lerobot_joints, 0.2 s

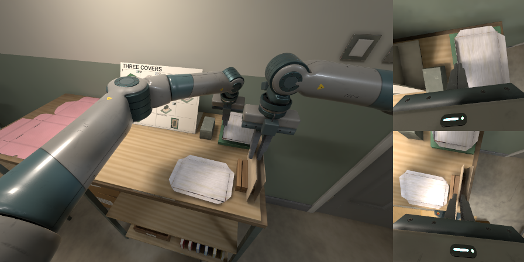R joints 98 40 -83 124 -79 96 -84, 481 -161 148, 0 0 -100, -18 -98 0, 13. L joints 91 0 -94 63 -102 76 -124, 761 -98 57, 30 -5 -95, -18 -98 0, 0. Torso joints 662. Base. Camera 141 4 535, 75 5 -66, 6 -100 0
{"right_j1.pos": 97.6, "right_j2.pos": 40.1, "right_j3.pos": -83.4, "right_j4.pos": 124.3, "right_j5.pos": -79.1, "right_j6.pos": 96.0, "right_j7.pos": -84.4, "right_grip.pos": 10, "left_j1.pos": 91.3, "left_j2.pos": -0.4, "left_j3.pos": -94.4, "left_j4.pos": 63.3, "left_j5.pos": -101.9, "left_j6.pos": 76.0, "left_j7.pos": -124.3, "left_grip.pos": 0, "t1.pos": 662.1, "forward.pos": 0.0, "left.pos": 0.0, "turn_left.pos": 0.0}

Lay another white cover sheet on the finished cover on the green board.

{"right_j1.pos": 97.5, "right_j2.pos": 40.1, "right_j3.pos": -83.4, "right_j4.pos": 124.3, "right_j5.pos": -79.0, "right_j6.pos": 96.0, "right_j7.pos": -84.5, "right_grip.pos": 0, "left_j1.pos": 91.3, "left_j2.pos": -0.5, "left_j3.pos": -94.4, "left_j4.pos": 63.1, "left_j5.pos": -101.9, "left_j6.pos": 76.1, "left_j7.pos": -124.4, "left_grip.pos": 13, "t1.pos": 662.1, "forward.pos": -0.1, "left.pos": 0.2, "turn_left.pos": 0.0}
